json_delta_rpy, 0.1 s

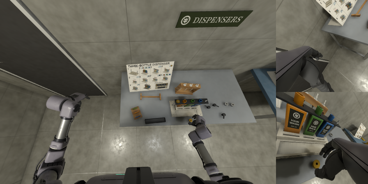R 265 -497 49, 0 0 -100, 76 -65 0, 44, tips 15 17 124, 23 76 125, 5 76 125, -11 40 66, -27 37 59. L 394 404 240, -22 22 -95, -92 26 28, 96, tips 15 12 123, 26 -105 124, 5 -106 125, -16 -106 122, -40 -102 103. Base. Camera 216 -2 917, 36 -1 -93, -3 -100 0

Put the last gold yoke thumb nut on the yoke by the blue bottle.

{"right": {"position": {"x": 1.0, "y": -0.2, "z": -8.4}}}
